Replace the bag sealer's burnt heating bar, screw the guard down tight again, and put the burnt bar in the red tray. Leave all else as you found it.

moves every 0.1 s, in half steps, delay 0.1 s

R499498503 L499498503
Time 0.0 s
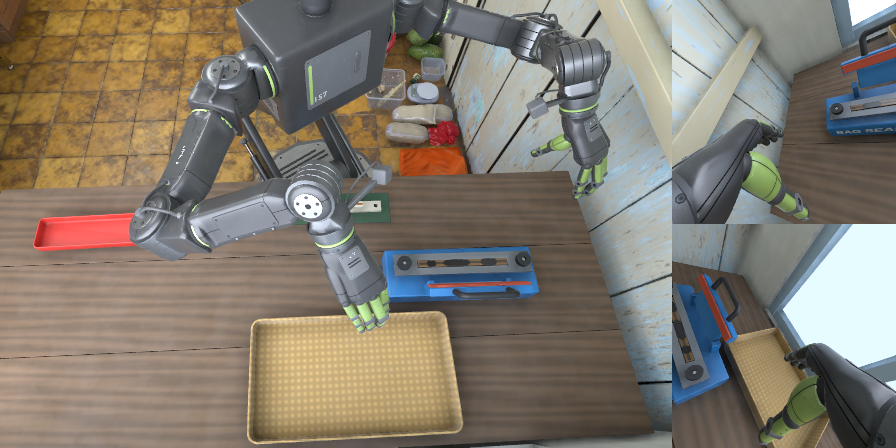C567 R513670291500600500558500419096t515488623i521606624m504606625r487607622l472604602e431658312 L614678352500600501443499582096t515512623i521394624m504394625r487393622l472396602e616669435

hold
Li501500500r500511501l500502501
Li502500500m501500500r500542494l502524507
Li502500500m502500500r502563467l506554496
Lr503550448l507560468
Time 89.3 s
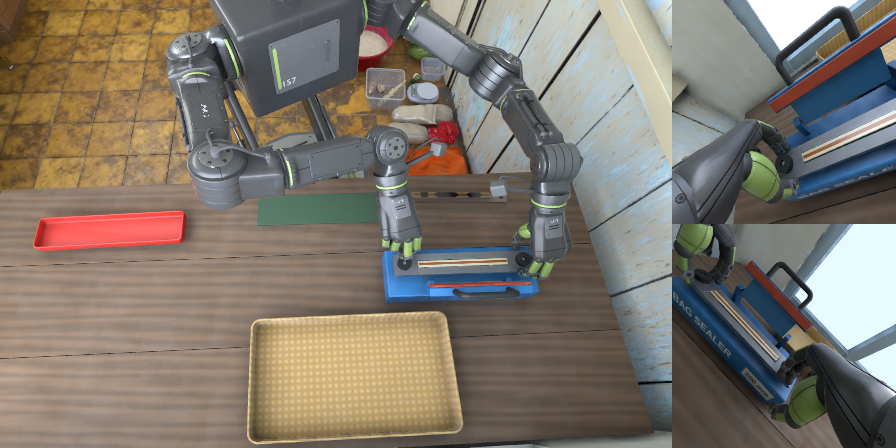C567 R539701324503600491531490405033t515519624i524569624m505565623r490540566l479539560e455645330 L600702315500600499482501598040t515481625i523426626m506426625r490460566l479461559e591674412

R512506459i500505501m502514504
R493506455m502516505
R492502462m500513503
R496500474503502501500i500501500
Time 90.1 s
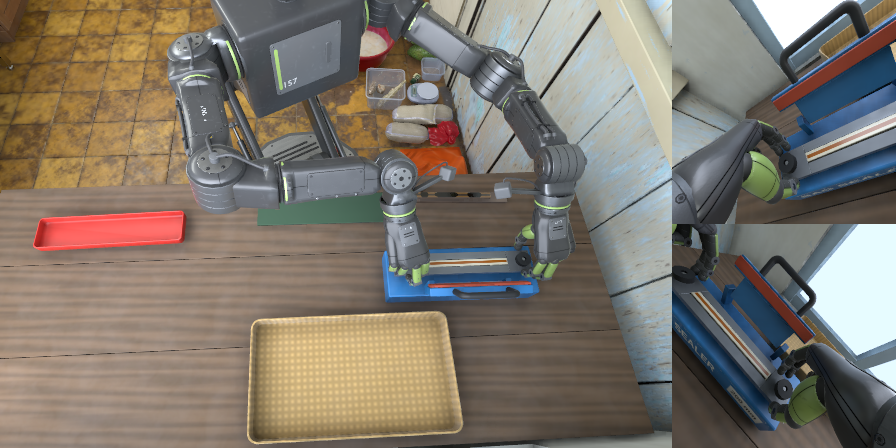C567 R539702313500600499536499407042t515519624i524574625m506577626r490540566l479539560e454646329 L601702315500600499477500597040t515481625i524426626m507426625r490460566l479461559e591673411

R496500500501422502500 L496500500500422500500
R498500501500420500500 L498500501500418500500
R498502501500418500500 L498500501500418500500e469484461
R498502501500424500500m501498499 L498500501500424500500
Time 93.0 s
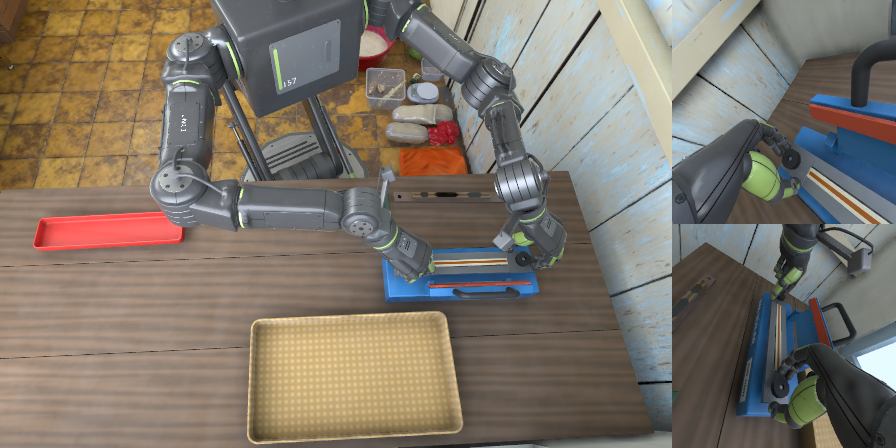C567 R538701312500600500594500467040t515519624i524574625m507574625r490540566l479539560e439652325 L601702317500600501412500547040t517481625i524426626m506426625r490460566l479461559e584671403

L493486488t504495499
L494498490t495506501
Ri500502500 L495502493t489508502
L497504499t489508501
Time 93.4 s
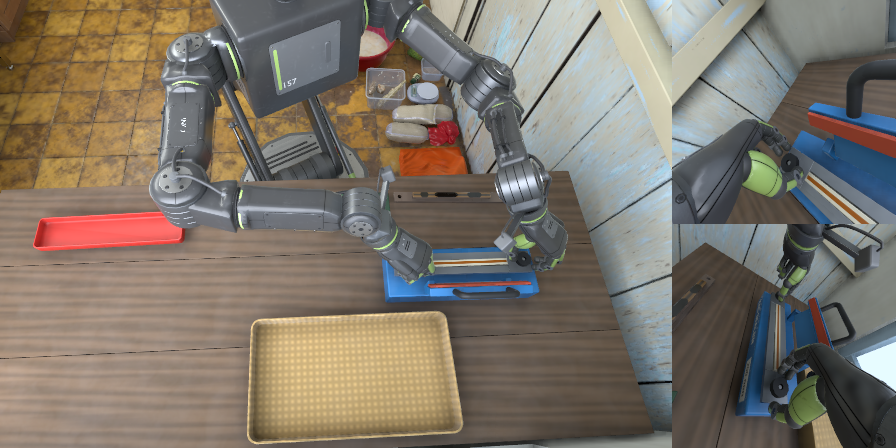C567 R538701312500600500594500467041t515519624i524575625m507574625r490540566l479539560e439652325 L600700314500600500411500546034t525475623i524426626m506426625r490460566l479461559e583670401

hold
L499500503
Ri500501500
Ri500501501
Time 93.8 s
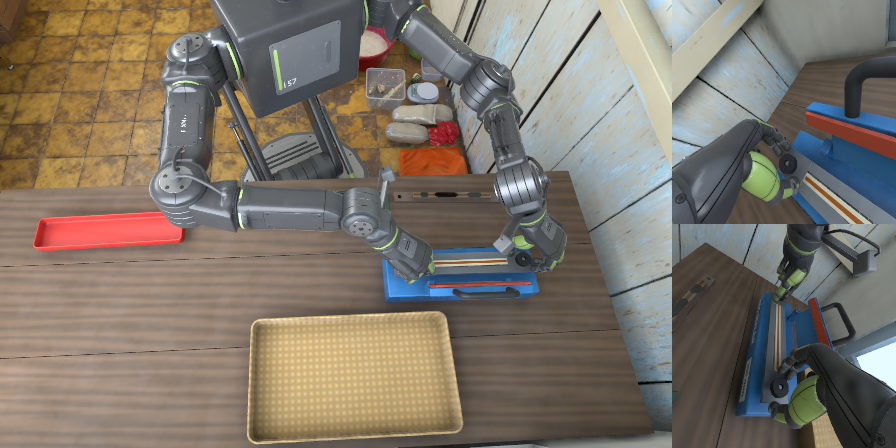C567 R538701312500600500594500467041t515519624i524575625m507574625r490540566l479539560e439652325 L600701314500600500411500546039t515480624i524426626m506426625r490460566l479461559e583670401

hold
hold
Ri500501500
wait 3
R501500502
hold
Ri500501500
hold
hold
Rt500505500i500495500m500495500 Lt500495500i500506500m500505500
R499498503501502502500
Rt500505500i500495500m500495500 L499498503500502500500i500506499m500505500
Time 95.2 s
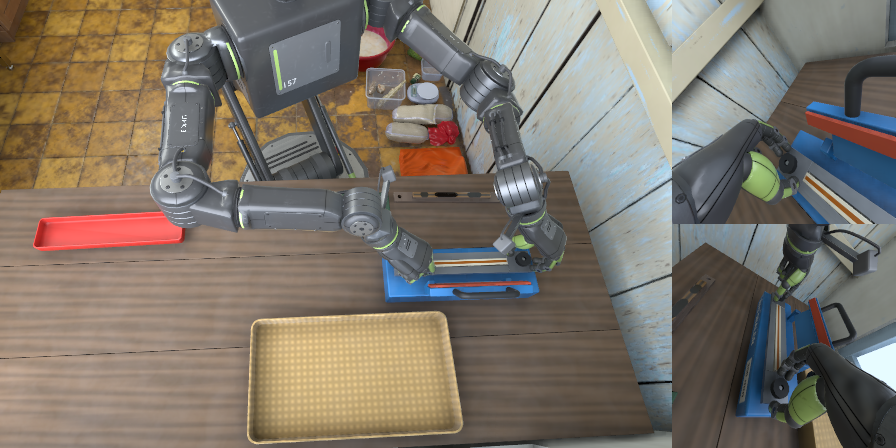C567 R539701312500600500594500466033t515522624i523570625m507571625r490540566l479539560e439652325 L600701314500600500411500546032t515477624i524431626m506430625r490460566l479461559e583670401

R498498501500504500500t500504500i500495500m500495500 L499498503500504500500t500497500i500506500m500505500
R498498501499506498500t500504500i500495500m500495500 L501498502500504500500t500497500i500505500m500505500
R498498501500508500500t500504500i500495500m500495500 L498498501500508500500t499497500i500499500m501505500
R501498502500514500500t500499500i500495500m500495500 L498498501500514500500t499497500m501505500
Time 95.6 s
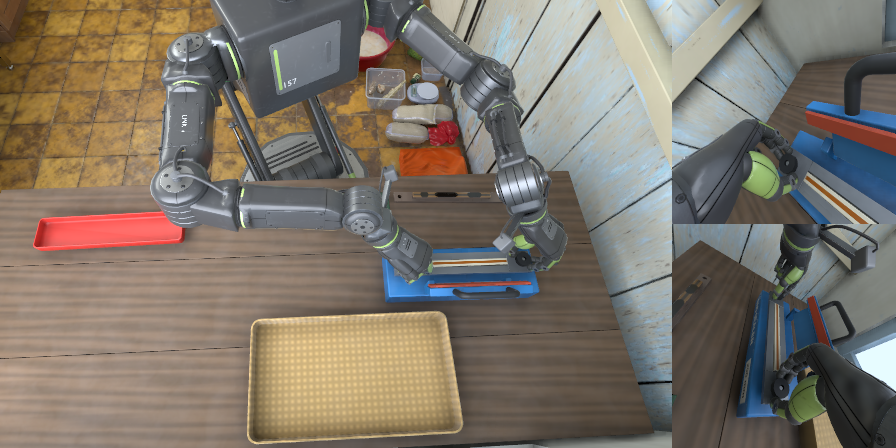C567 R538701312500600500593500463025t515525625i524566626m507566625r490540566l479539560e439652325 L601701314500600500413500550025t515474624i524434626m506434626r490460566l479461559e584671402

R501498502500522500500t501506499i500497499m500498499r500500499l500500499 L499498503500524500500t500497499i499505499m500502499
R499498503500538500500t502516496i499494498m499495497r500500497l500500498 L499498503500548500500t501489497i499510498m499506497r500500498l500500498
R499498503500554500500t503526492i499491497m499491496l501500497 L496498501500570500500t501488497r500500497
R499496503499560498500t504525492i498490497m499490496r500500497 L499498503500582500500t501486496i499509497m500507497r500500497l501500497
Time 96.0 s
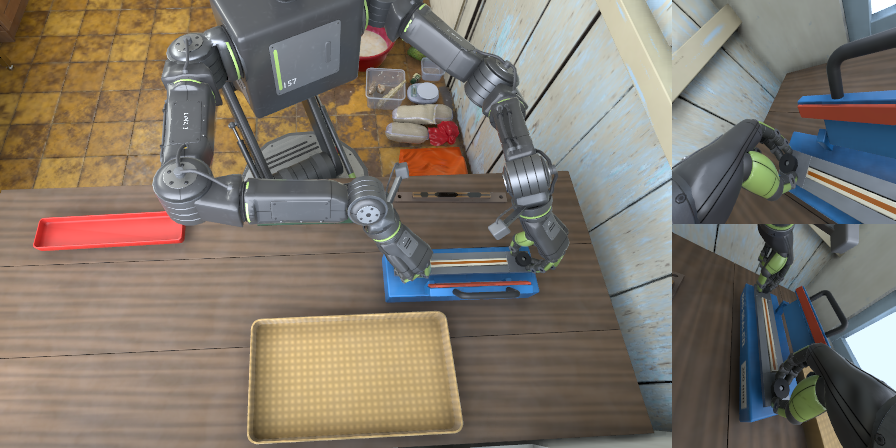C567 R539701313500600500583500444022t513527624i524564625m506564625r490540565l479539558e441650326 L601701315500600501429500571023t516473624i524435626m506435625r490460565l479461558e586672405

R501496502499558498500t506525492i498488496m500489496r500500497l501501497 L499498503500584500500t501484496i498511497m500508497r500500497
R500496500500536500500r500500497 L499498503500584500500t501482495i498512497m500509497r500500497l501499498
R500496500500514500500r500500497l500500498 L497496503498584501500t500480494i498513496m500510496r500500497l500500498
Rt508525492m499488495r500500497l500500498 L497496503498584501500t500479493i498514496r500500497l500500498
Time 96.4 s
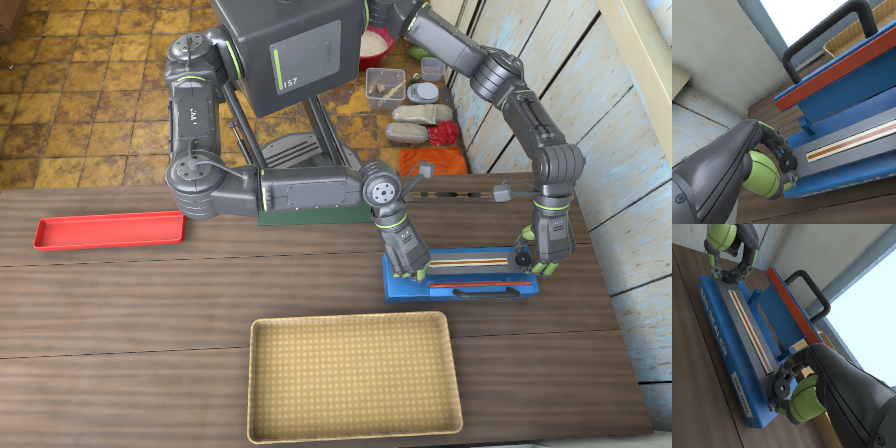C567 R539702313500600500560500420021t511527624i524563625m506564625r490540561l479540555e446647327 L601701315500600501483499599022t517472624i524434626m505436625r490460561l479460555e590673411

L496498501500580500500t499480493l500500498
Rt509525492r500501497l500501498 L494498502500552500500t498480493i498515495r500499497l500499498
hold
hold
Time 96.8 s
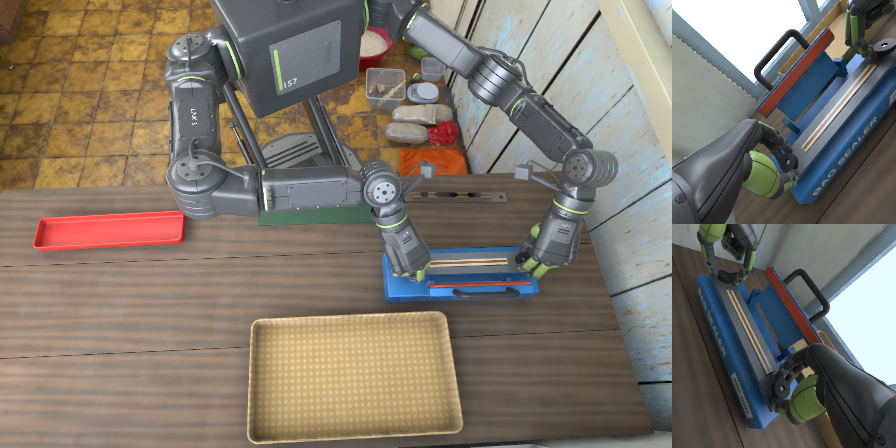C567 R539701312500600500559500419021t512527624i524562625m506563625r490540558l479540553e446647327 L601701314500600499528501596021t519472624i524434626m505437625r490460558l479460553e588670406

Rm500490496r500501499l500501499 L497496503500498500500t496480493r500499499l500499499
R499498503
hold
Rt509525492r499501499l500501499 Lt495480493r499499499l500499499
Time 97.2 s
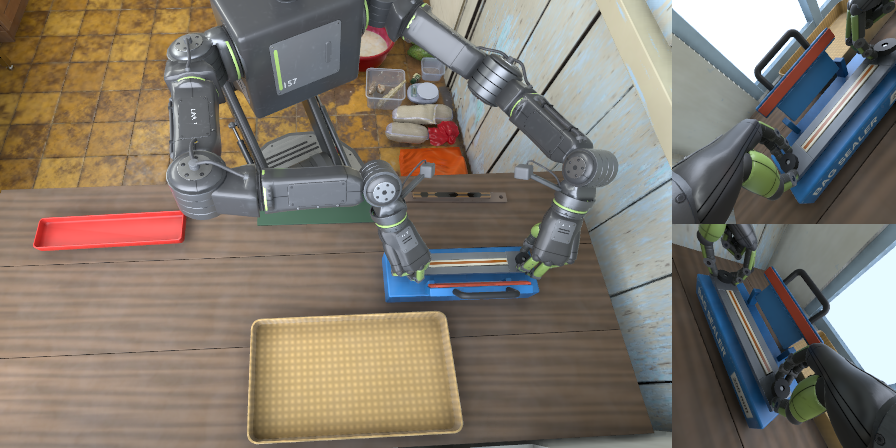C567 R539701312500600500559500419021t513527624i524563625m506564625r490541557l478541551e446647327 L601701314500600499527501596021t518472624i524434626m505437625r490459557l478459552e588670406

hold
R499496503500516500500 L494496502500512500500
R499496503500542500500 L493496503500530500500
R499496503500560500500 L493496503500532500500
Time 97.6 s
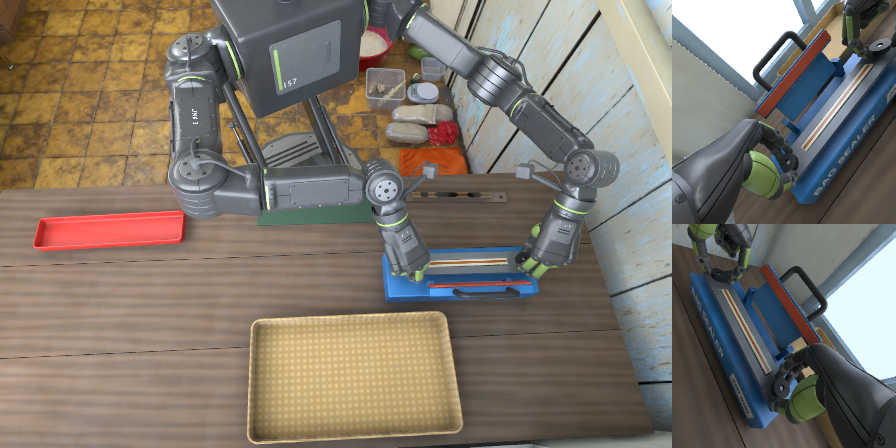C567 R539702312500600500547501412021t514527624i524563625m506564625r490542556l478542551e449646328 L601701314500600499536501593021t517472624i524434626m505437624r490458556l478458551e586669404

R499496503499566498500 L491496506502518499500
R497496503499554498500
R498494505500528500500
L493496505500502500500
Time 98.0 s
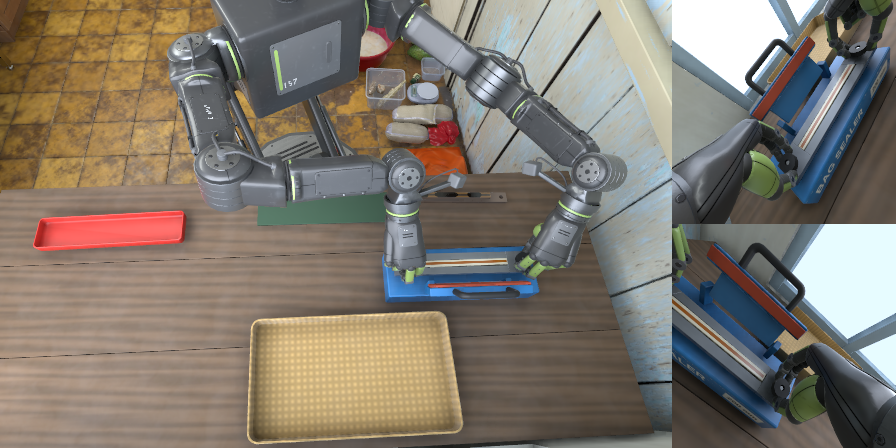C567 R539701312501600500514500401021t513528624i524563625m506564625r490542556l478542551e457646330 L601701314500600499543501590021t517472624i524434626m505437625r490458556l478458551e585667403

R499496503t510524492i497487496m500488495r500501500
hold
R499496503500514500500
R499496503500540500500
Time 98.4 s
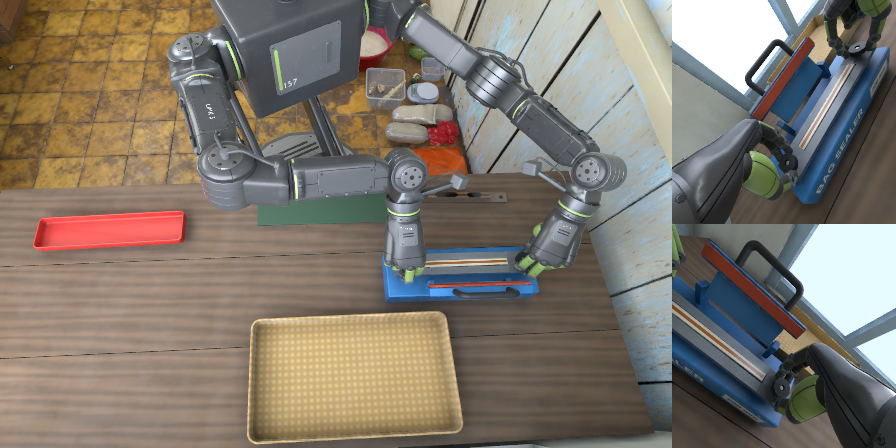C567 R538701312500600500512500401021t513528624i524564625m507564625r490543556l478542551e458645331 L601701314501600499543501590021t517472624i524434625m505437625r490458556l478458551e585667403

R497496503500546500500 Lt495480493m501508497r500499500
R497496503500526500500
hold
Rt511524492
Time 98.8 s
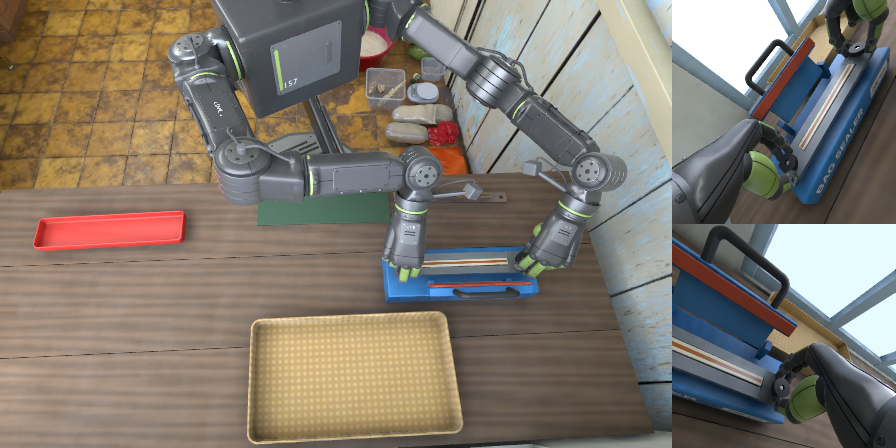C567 R538701312500600500489500401021t513528624i524564626m507565625r490543556l478542551e464646333 L601701314501600499543501590021t516472624i525434625m506437625r490457556l478458551e585667403

hold
L497496503500500500500
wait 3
L497496503500500500500
hold
hold
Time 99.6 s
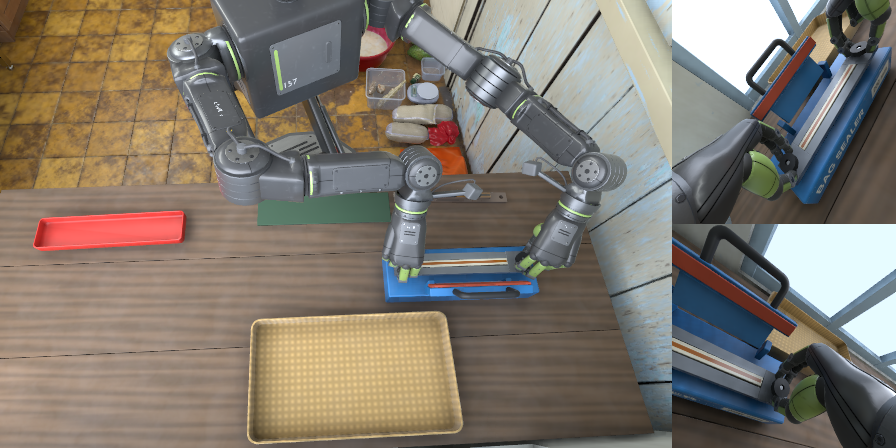C567 R538701312500600500489500401021t514528624i524564626m507565625r490543556l478542551e464646333 L601701314500600499542501591021t516472624i525434625m506437625r490457556l478458551e585667403

Rt512525491i497486495
Rt509518495i498490497m499491497 Lt497486496i498511497m500506498
Rt502505499i499497499m500497499 L495496504500504500500t499496499i499503499m500502499
R499496503t499499500i500501500m500501500 L493496505502504499500t500501500i500499500m500499500
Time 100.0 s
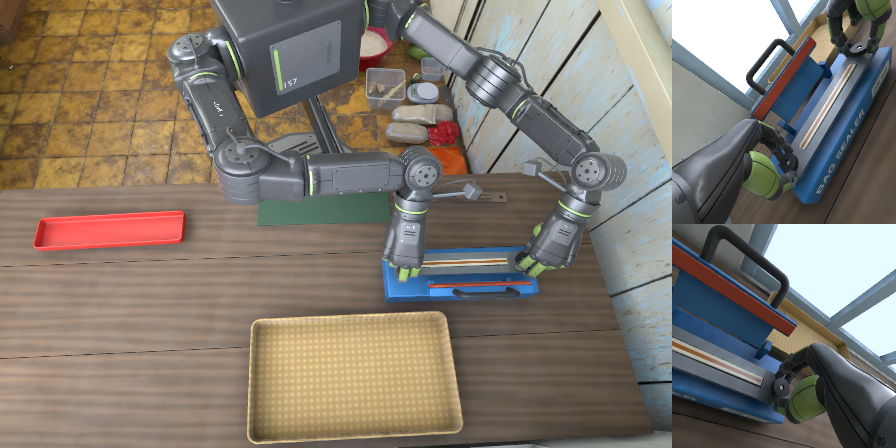C567 R538701312500600500489500401022t514528624i524564626m507565625r490543556l478542551e464646333 L601701314500600499542501591022t516472624i525434626m506437625r490457556l478458551e585668403

Rt500497500i500503500m500503500 Lt500503500i500497500m500497500
R497492503t501495500i500506500m500505500 L495492504t499505500i500495500m500494500
R497470503t502493500i499508500m500507500r500498503l500499501 L495472504t499506500i500494500m500492500r500500503l500501501
R500454504t501496500m500505499r500498506l501498505 L498450512500498500500t499504501i499497500r500501504l500502503
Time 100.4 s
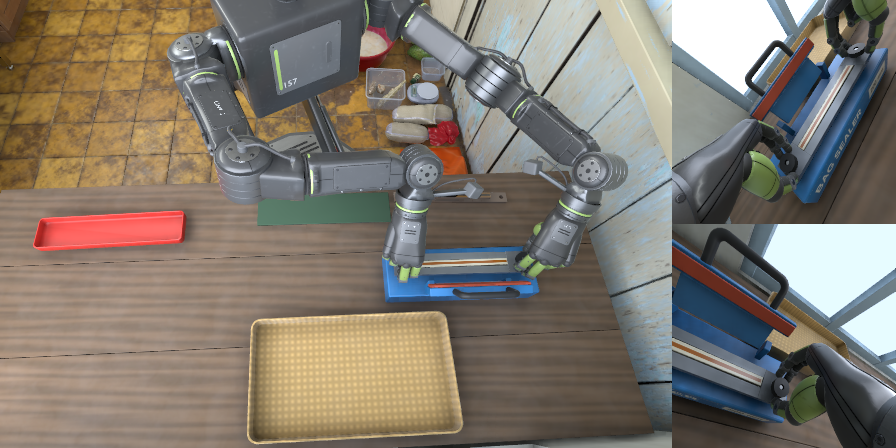C567 R539699313500600500489500401033t514522624i524571626m507571626r490542557l478542551e464644333 L601699315500600500543500590033t516477624i525428626m506430625r490457557l478458551e585666402

R507456517i500502500m500502500r500499504l500498504 L508442536500486500500m500497500r500502507l501502506
R516468528r500500503l501498506 L516446562500476500500m501500500l501501503
R524482538498498501500t500501500m500499500r500500502 L523456585500468500500m500501500r500500503l501502503
R527492545496498500500l501500504 L526460597501464502500r500500502l501501503
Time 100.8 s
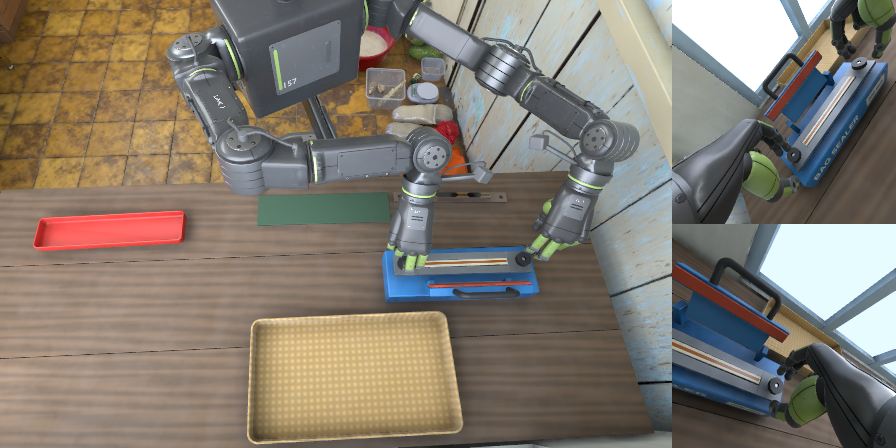C567 R541692317500600500489500401037t515521624i524573626m507573626r490541562l478539557e466641335 L603689324501600499532500595037t515479625i524427626m507427625r490459563l478460556e591667410

R527496547496498500500r500500502l500500502 L525462600501462502500r500500502l500500504
R527498545496498500500r500500502 L524460598501462502500l500500502
R527498545r500500502 L525460600501462502500r500501501l500500501e532490593
R527498545498498501500r500500502 L525460600501462502500
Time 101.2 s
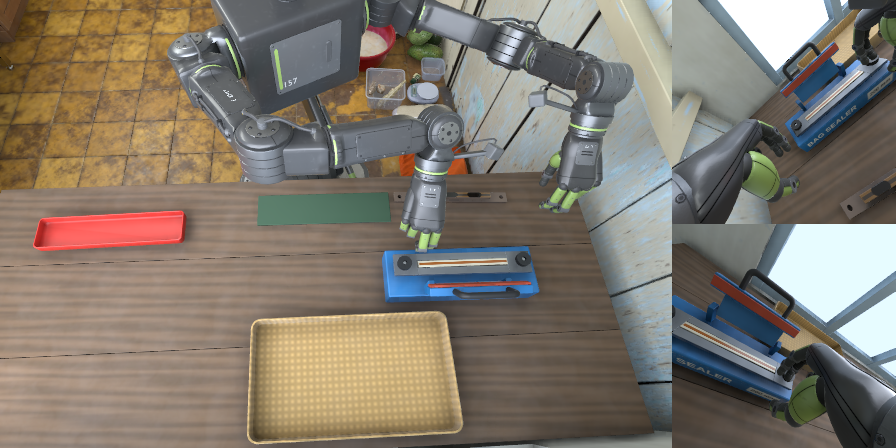C567 R548692328500600496491496400036t515521624i524573626m507573625r490541564l478539559e475640341 L610680348500600499500501600037t515479625i524427626m506428625r490459565l478461559e603669436

R528500549498498501500 L525462600503460501500
R529506551496498500500r500499501 L527462599503462501500
R534522560 L525464596500464500500
R543540569 L524466592500466500500
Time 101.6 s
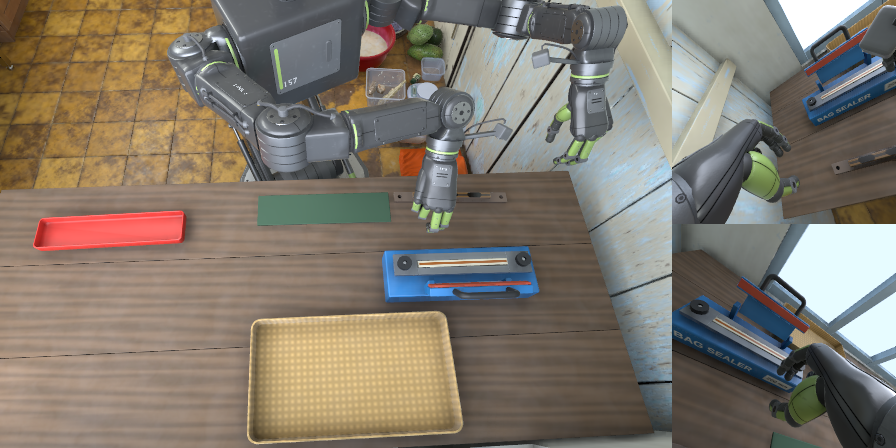C567 R555694339500600494492494400036t515521624i524573626m507573625r490540566l478539559e483641347 L616672370500600500471500596037t515479625i524427626m506428625r490460566l478461559e606666455

R544554573 L520472578501472502500
R540558568e553556546 L514478563503478501500
R531550552e541558538 L509484544502484499500
R520534535 L505488528502490499500
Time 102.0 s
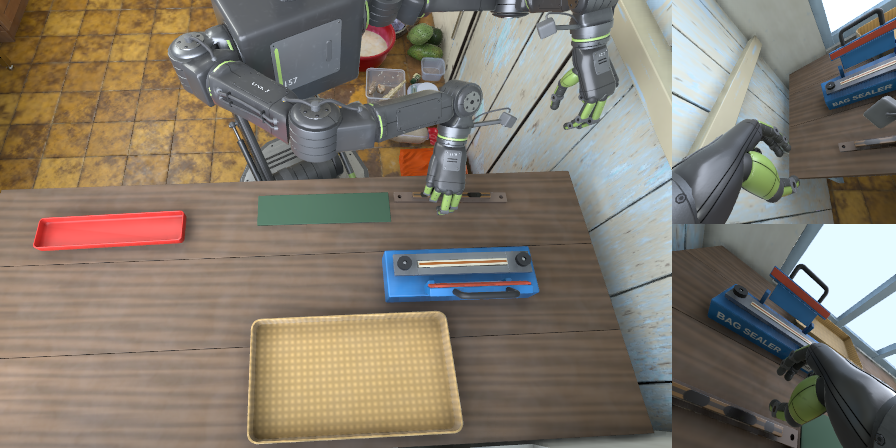C567 R564705353499600494492494400036t515521624i524573626m507573625r490540566l478539559e492648355 L620668383500600500456500590037t515479625i524427626m506428625r490460566l478461559e606664465

R509516518 L501492514500494500500
L498494505500498500500
hold
hold
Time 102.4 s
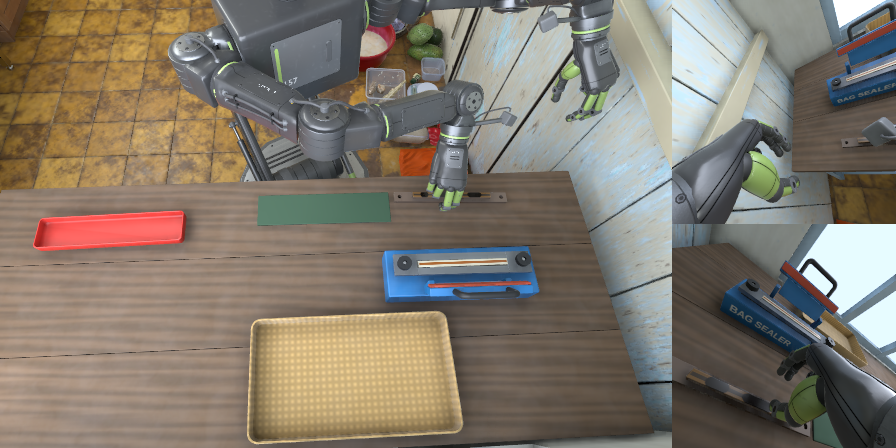C567 R566708356500600494492494400036t515521624i524573626m507573625r490540566l478539559e495653358 L621667386500600500452500588037t515479625i524427626m506428625r490460566l478461559e605663468

L498498501
hold
hold
R496496500
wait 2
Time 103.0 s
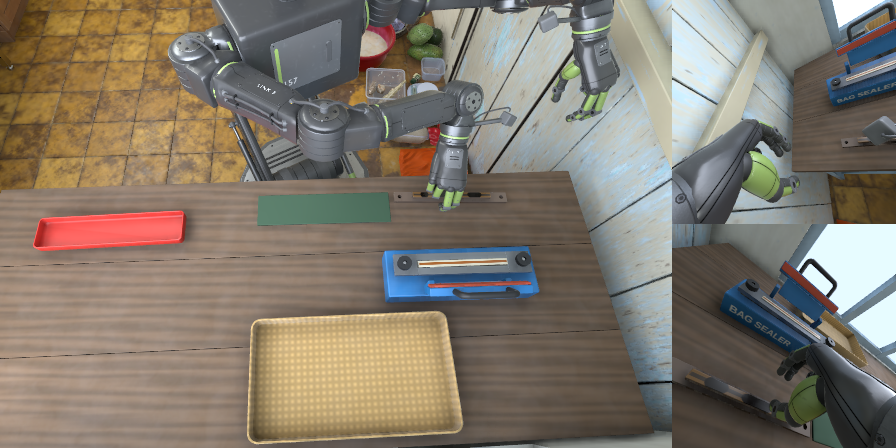C567 R566708356500600494492494400036t515521624i524573626m507573625r490540566l478539559e495653358 L621667386500600500453500588037t515479625i524427626m506428625r490460566l478461559e605663468

hold
B500500504
B500500516
B500500529
B500500534
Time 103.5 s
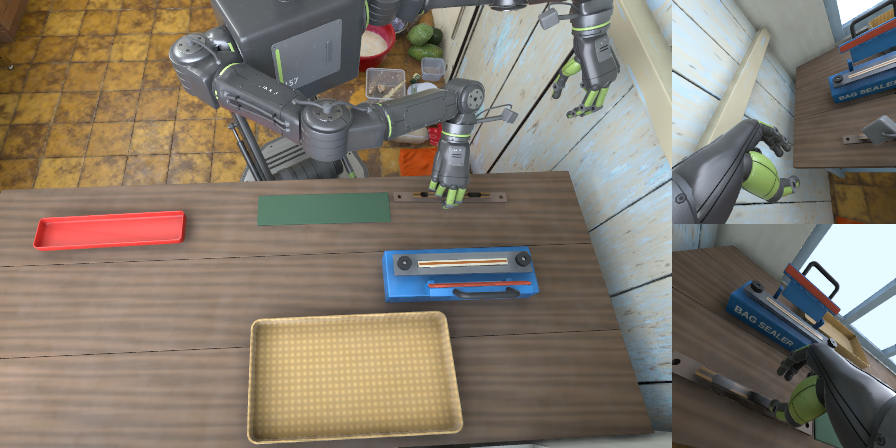C567 R568708358500600494495494400036t515521624i524573626m507573625r490540566l478539559e497653358 L622667390500600501450499587037t515479625i524427626m506428625r490460566l478461559e605663470

B500500524
hold
hold
hold
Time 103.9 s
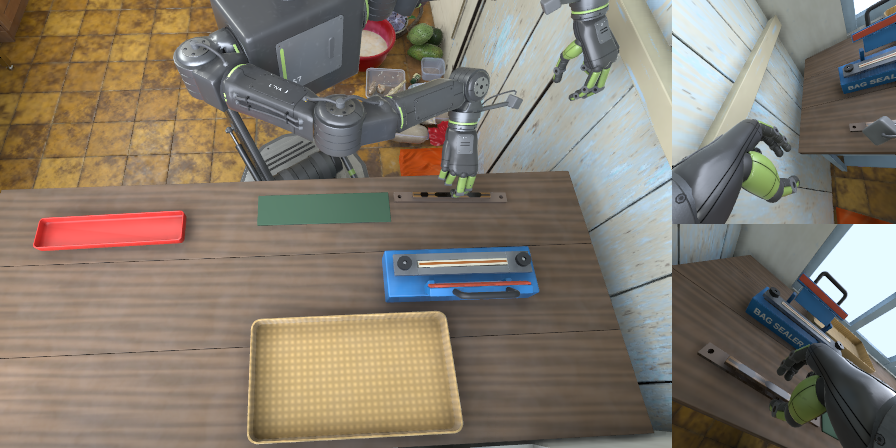C567 R573708364500600494501494400036t515521624i524573626m507573625r490540566l478539559e502653360 L625667399500600500445500584037t515479625i524427626m506428625r490460566l478461559e602663479

hold
hold
R499514498t500504500i500495500m500496500
R501530491t501506499i499496499m499497499e503528501
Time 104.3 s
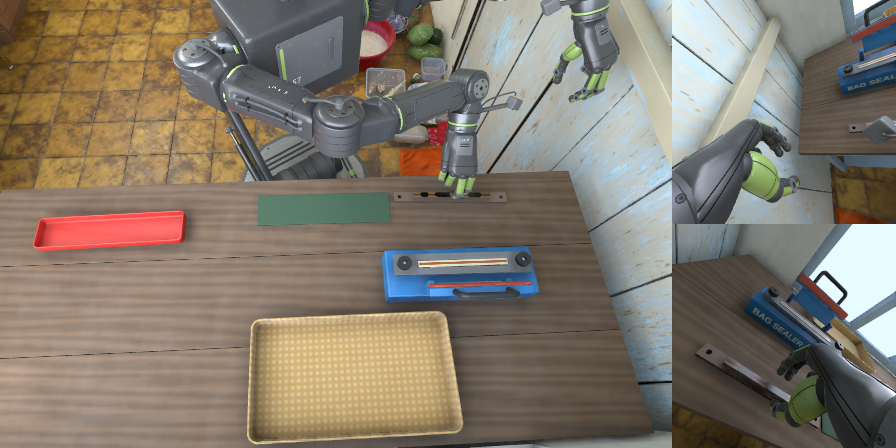C567 R573709364500600494501494400034t515522624i524572626m507572625r490540566l478539559e502654360 L625667399500600500445500584037t515479625i524427626m506428625r490460566l478461559e602663479

R501536491t500503500i500497500m500497500e505540502
R500532494t501508499i499495499m500496499r500500499l501500499e506532504
R499528498t500498500i501500500m500501500r500501500l501500500e501530504
R497524499t500498500i500501500m500500501e504526505
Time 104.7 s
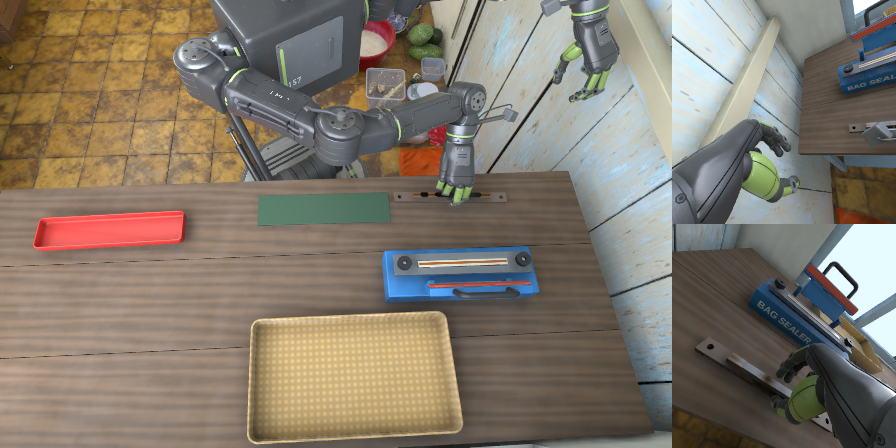C567 R573717362500600494501494400023t516529624i523566625m507568625r490540566l479539559e502661360 L625667399500600500445500584037t515479625i524427626m506428625r490460566l478461559e602663479

R497520499m500501501r500500501e501522504
R497512499498500501500e500520504
R496508501
Ri500499500
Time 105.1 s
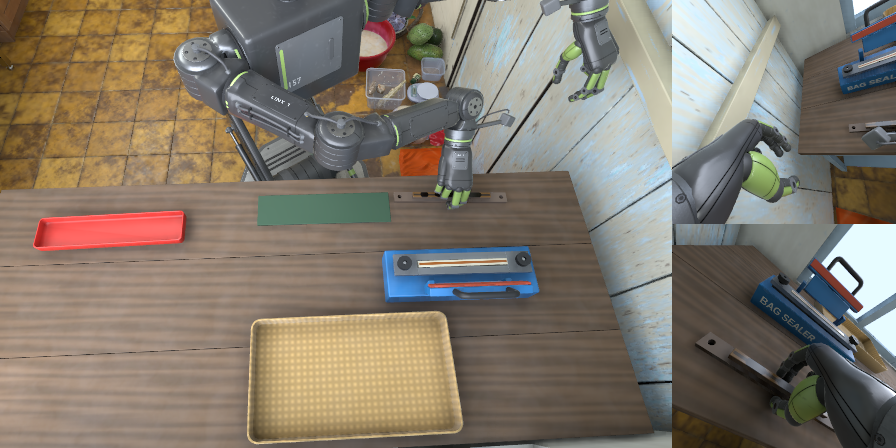C567 R573719362500600494501494400028t516526624i524569625m507569626r490540566l479539559e502664360 L625667399500600500445500584037t515479625i524427626m506428625r490460566l478461559e602663479

Rt499499501
hold
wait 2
R496496495t499504501i500494500m500493500
R497488493t500503500i500498500m500497499r500500499
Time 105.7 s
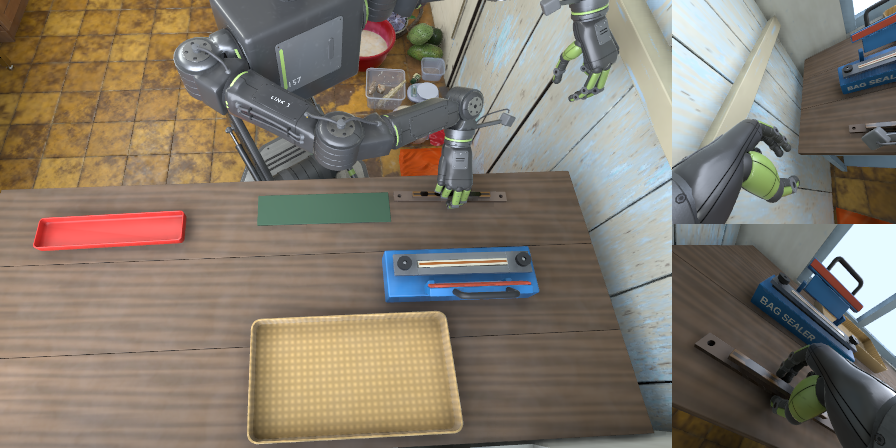C567 R573719362500600494501494400026t515526625i524567625m507567626r490540566l479539559e502664360 L625667399500600500445500584037t515479625i524427626m506428625r490460566l478461559e602663479

R498486494t502520494i499490497m499490496r500500498l500501498
Rt504536484i498483494m499484492r500500497l500500497
Rr500500497
Rt503528487i498485495m499486494r500500497l500500498
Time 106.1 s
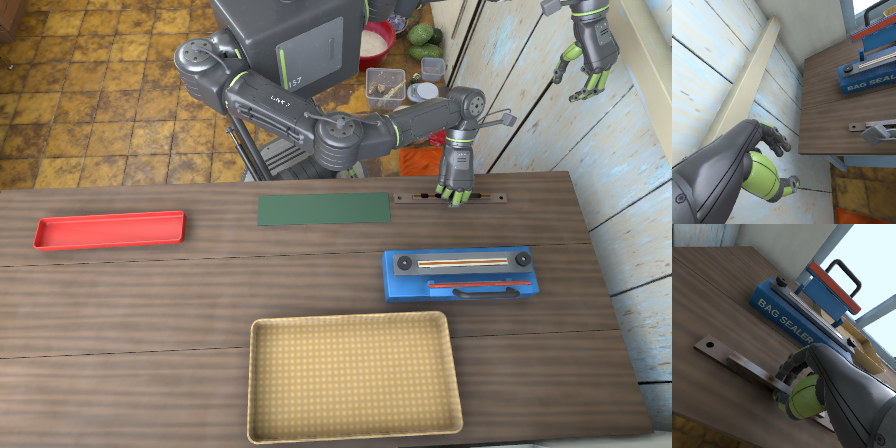C567 R573718361500600494501494400009t515536622i524560624m506561623r490540564l479539557e502663360 L625667399500600500445500584037t515479625i524427626m506428625r490460566l478461559e602663479

Rt504529486i497485495m499485494r500500497l501501498
Rt505531484i497484494m499483493r500500497l501501498
Rt506534483i497483494m500482493r500500497l500501498
Rt506535482i497482493m500482492l500500498
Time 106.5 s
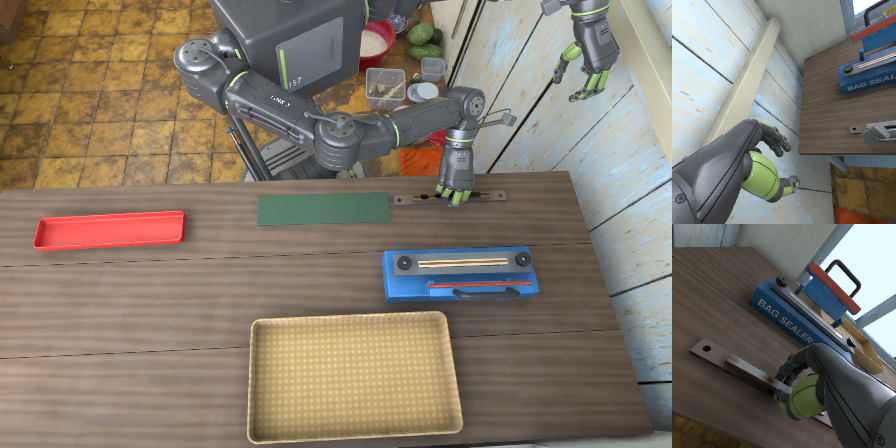C567 R573718361500600494501494400008t515537623i523559624m506560624r490540560l479540554e502663360 L625667399500600500445500584037t515479625i524427626m506428625r490460566l478461559e602663479

Rt506535481m499481491r500501498l500501498
Rt505536480i497481492m496481490
Rt504532483i498484493m494483491r500501498l500501498
Rt503529486i498486494m495485492r500501498
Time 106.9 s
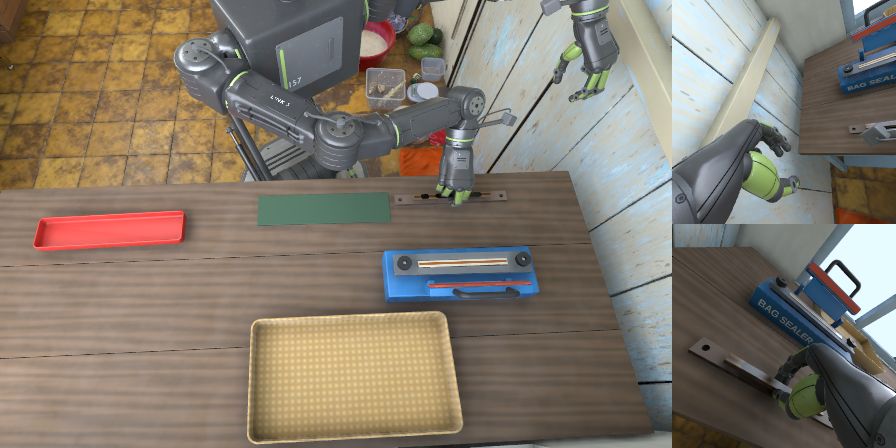C567 R573718361500600494501494400008t516537623i524559625m509560624r490541558l479541552e502663360 L625667399500600500445500584037t515479625i524427626m506428625r490460566l478461559e602663479

Rt504525489i498488495m498487494
R497494499r499501499
R497486499t504524490r499501499
R496472500i497488496m500488495r499502499
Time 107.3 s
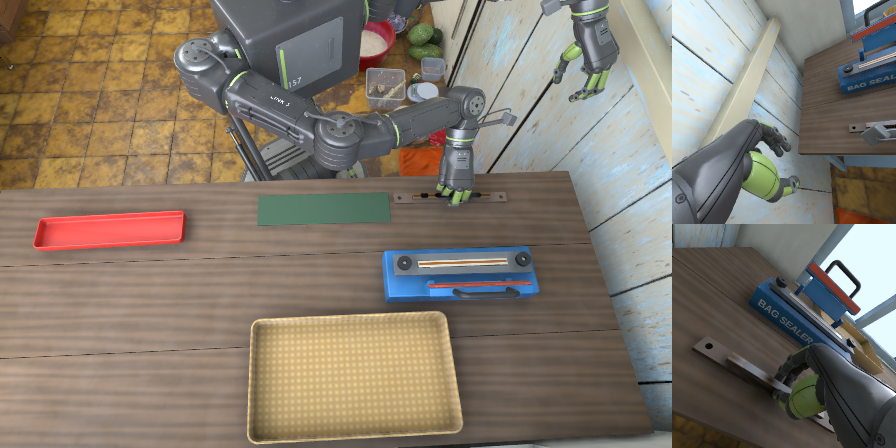C567 R573717361500600494501494400008t516536623i524559625m505559624r490542556l478541551e502663360 L625667399500600500445500584037t515479625i524427626m506428625r490460566l478461559e602663479

R491458499
R474440493502496499500
R454428486502494499500
R437426476499494498500t502523490m500490494e454438445
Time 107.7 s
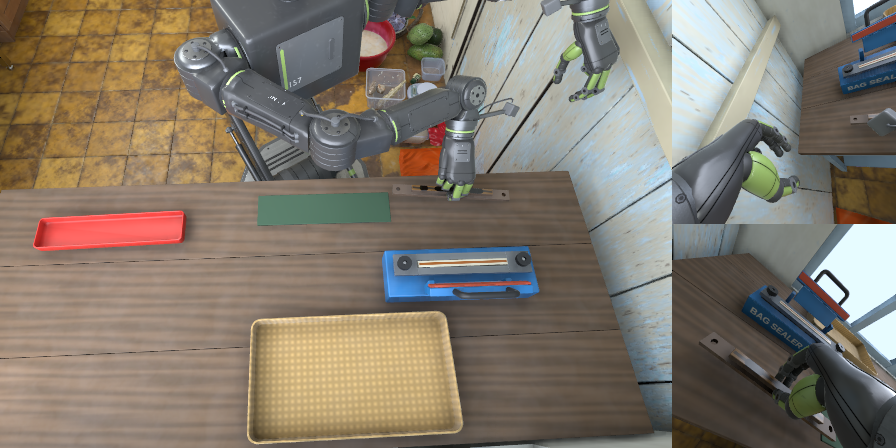C567 R570707360500600494503494400008t517536623i523560625m506559625r489543556l478541551e500658357 L625667399500600500445500584037t515479625i524427626m506428625r490460566l478461559e602663479

R426432471500492500500t502522491i499488495m500490495e441422444
R415448465500492500500t502521491e428440438
R407466460500492500500t502522491e420454439
R404478454500492500500t502523490m499489495e411438449
